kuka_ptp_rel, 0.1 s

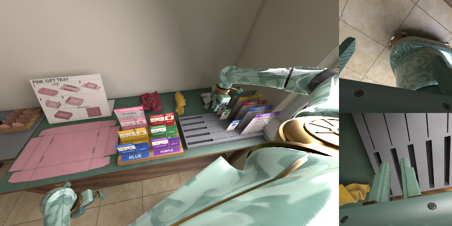R joints 72 86 -86 99 110 -85 -30, 369 -513 960, 0 0 -100, -93 37 0, 16. L joints 1 5 -1 95 41 -111 38, 346 264 736, 0 0 -100, 0 -100 0, 110. Torso joints 398. Base. Head -32 48. Camera 113 -42 1434, 57 -35 -74, -53 -85 0

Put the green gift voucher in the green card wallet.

R: PTP_REL {A1 -0.82, A2 1.00, A3 0.08, A4 -3.31, A5 1.13, A6 1.13, A7 -4.97}
